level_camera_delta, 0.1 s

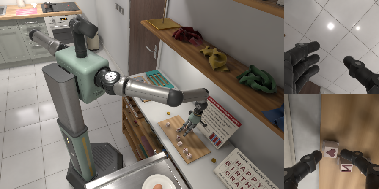R 423 1028 837, -5 100 -4, -80 -6 -60, 30, tips 0 -25 144, 23 103 129, 0 22 146, -23 100 132. L -726 1108 1554, -1 100 0, -87 -1 49, 40, tips 0 29 145, 23 -28 147, 0 -28 147, -23 -28 147. Base. Camera 1104, 4 66 75, 100 -6 0

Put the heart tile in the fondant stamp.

R501509500500499500498t500501501i500499500m500499501r500503497 L500500500500500500501t500500500i500501500m500501500r500501500
